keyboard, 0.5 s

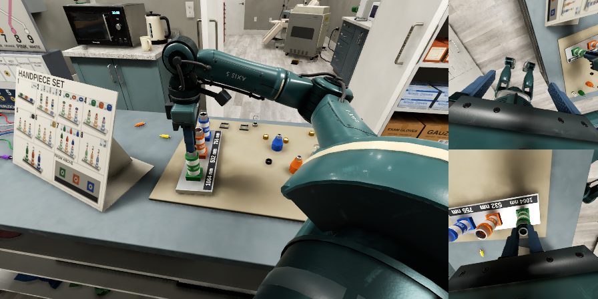R -84 311 421, -1 100 0, -1 0 -100, 19. L -241 50 129, 0 100 0, 68 0 73, 110. Base. Head -47 38. Camera 451, 0 62 79, 100 0 0

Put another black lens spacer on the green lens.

R> f5 s1 z15
